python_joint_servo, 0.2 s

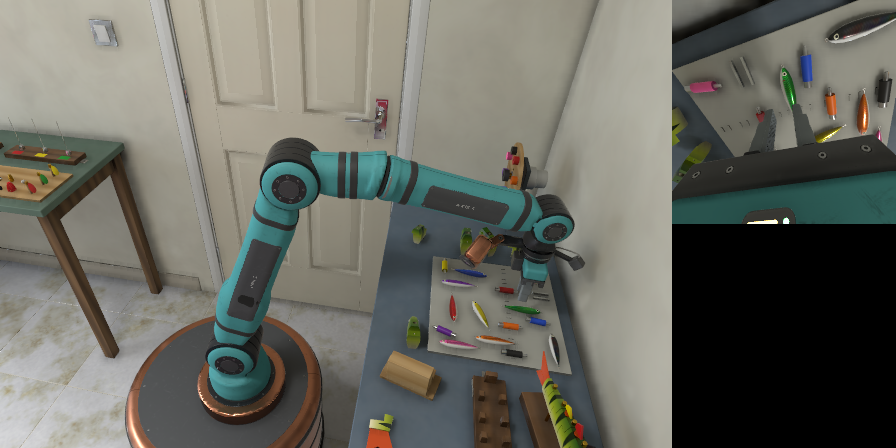R joints -10 14 90 1 74 -168, 787 134 64, 1 2 -100, -4 -100 -2, 24. Base. Camera 518 -733 875, -18 77 -61, 97 22 0
arm.servo_j([-0.178, 0.248, 1.578, 0.016, 1.299, -2.928])
arm.gripper.move(0.024)
base.move(0.000, 0.000, 0.000)

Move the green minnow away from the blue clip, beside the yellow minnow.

arm.servo_j([-0.167, 0.259, 1.590, 0.000, 1.286, -2.932])
